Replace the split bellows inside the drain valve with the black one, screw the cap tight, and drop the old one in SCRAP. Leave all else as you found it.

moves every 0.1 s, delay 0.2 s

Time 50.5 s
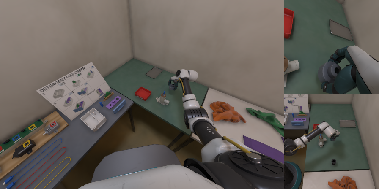C550 R567653399499600500462500593049t516514624i524577625m507578625r490543556l478542551e563607300

R510527508500517499500
R506525506501513499500
R504524503501509500500
R501520501
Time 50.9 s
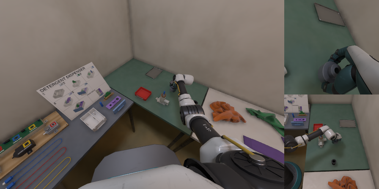C550 R572666404500600500488500599049t516514624i524577625m507578625r490543556l478542551e557603304

R500517500
R499513499500500499500
R499507498t501517498i499491499m499491498
Rt500506500i500497500m500497500
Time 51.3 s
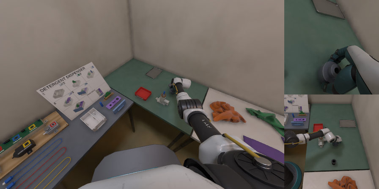C550 R573674405499600500492500600049t516514624i524577625m507578625r490543556l478542551e554596310

Rt500499500i500501500m500501500
Rt500497500i500503500m500503500
Rt500496500i500505500m500505500
Rt500492500i500510500m500509500r500498504l501498503
